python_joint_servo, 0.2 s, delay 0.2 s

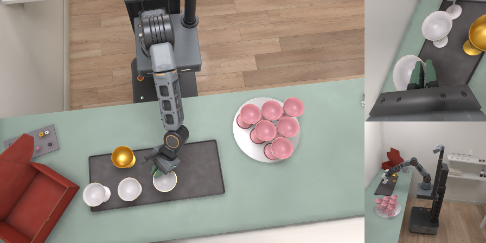R joints -5 35 91 119 -35 110, 660 -44 170, 54 -46 -71, -79 -57 -23, 9. Torso joints 472. Base. Camera 741 38 1165, -26 3 -96, 11 99 0
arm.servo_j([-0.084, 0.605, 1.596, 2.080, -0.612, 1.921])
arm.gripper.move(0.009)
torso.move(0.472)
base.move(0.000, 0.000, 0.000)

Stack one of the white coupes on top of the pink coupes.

arm.servo_j([-0.241, 0.468, 1.722, 2.092, -0.607, 1.894])
arm.gripper.move(0.000)
